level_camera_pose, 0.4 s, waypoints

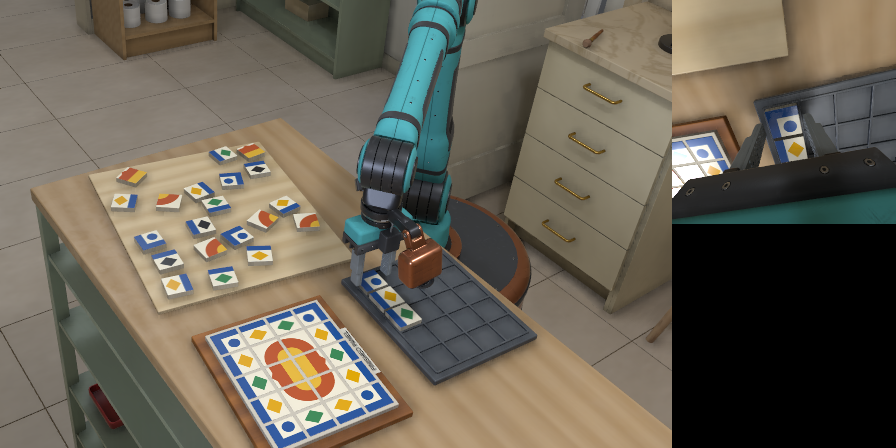R 145 920 1095, 0 100 0, 84 0 54, 53. Camera 1824, 5 60 80, 100 -9 0
R536730524500600500584500554053

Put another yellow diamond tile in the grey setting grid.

R526723527500600500569500572053
